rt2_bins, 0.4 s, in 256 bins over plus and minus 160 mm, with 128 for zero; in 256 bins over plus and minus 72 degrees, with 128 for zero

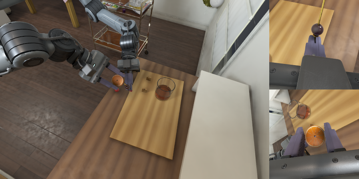R 624 -151 197, 66 32 -68, -14 -83 -53, 42. L 647 -91 97, 39 -78 -50, -92 -32 -21, 1. Camera 791 -435 582, -19 57 -80, 91 40 6

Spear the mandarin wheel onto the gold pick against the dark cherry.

0 144 131 124 128 128 128 147 128 128 128 128 128 128 255
